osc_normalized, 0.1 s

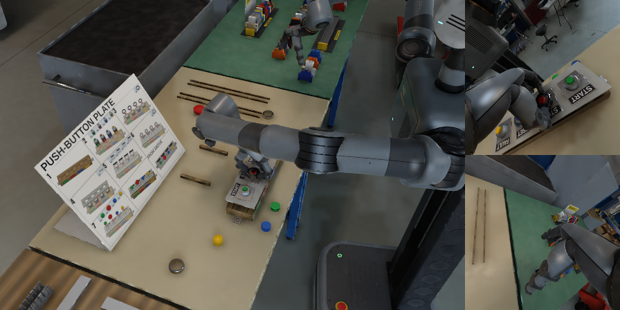R 442 -430 152, 0 0 -100, 58 -82 0, 96, tips 17 -13 122, 29 106 123, 6 107 125, -18 107 121. L 518 96 68, -1 0 -100, 97 -24 -1, 19, tips 17 -21 108, 26 -69 109, 6 -44 65, -13 -42 58. Base. Camera 455 949 991, 10 -70 -71, -99 -14 0

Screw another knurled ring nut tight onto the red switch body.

[0.000, 0.000, 0.000, 0.000, 0.000, 0.000, -1.00, 0.000, 0.000, 0.000, 0.000, 0.000, 0.000, 0.000, 0.000, 0.000, 0.000, 0.000, 0.000, -0.002, 0.006, 0.000, -0.005, 0.007, -0.330, 0.92, 0.000, 0.000, 0.000, 0.000, 0.000, 0.000, 0.000, -0.003, -0.006, 0.000, 0.000, 0.000, 0.000, 0.000, 0.000]
